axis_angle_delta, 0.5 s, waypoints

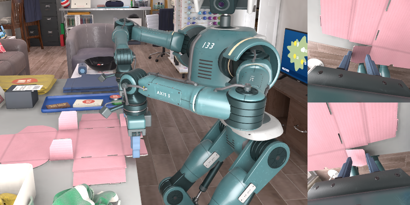R 378 -86 42, 0 10 -100, -16 -98 -10, 42. L 425 229 43, -2 -10 -100, -15 -98 10, 41. Base. Camera 649 1105 485, -29 -90 -32, -95 31 0

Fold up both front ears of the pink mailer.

right position: -0.2 -1.2 -1.2; rotation: 0.98 -0.20 -0.01 8.3; gripper: 4.0
left position: 0.2 1.2 -1.2; rotation: -0.98 0.17 -0.06 8.4; gripper: 4.0
base: 0.0 0.0 0.0
